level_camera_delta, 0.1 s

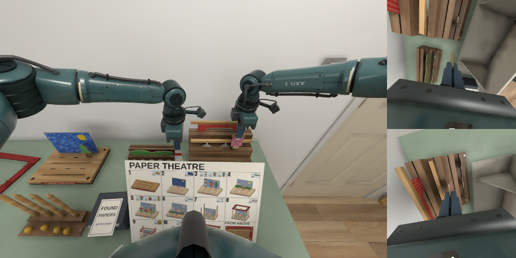R 176 392 415, 0 100 0, 1 0 -100, 2. L -59 403 366, 0 100 0, 0 0 -100, 2. Base. Head 0 41. Camera 631, 0 66 75, 100 0 0

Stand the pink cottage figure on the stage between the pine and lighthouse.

R500500500500500500498 L500500500500500500498 B500508500
